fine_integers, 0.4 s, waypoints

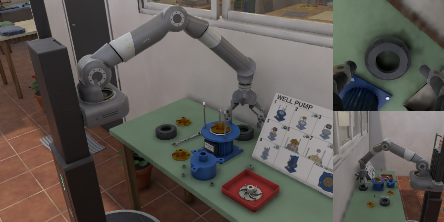R 689 -193 74, -1 1 -100, 63 -77 -1, 123, tips 0 -75 176, 30 122 160, 0 72 178, -30 124 157. Camera -330 -1245 891, 44 78 -45, 85 -53 -8
68876,-19335,7442,-29507,-10559,76,12322,0,-7453,17606,3034,12178,15970,0,7199,17849,-3034,12422,15713

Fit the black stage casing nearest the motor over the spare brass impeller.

68897,-19461,6736,-29565,-10567,-66,12398,0,-7509,17594,3034,12455,15769,0,7231,17844,-3034,12426,15708
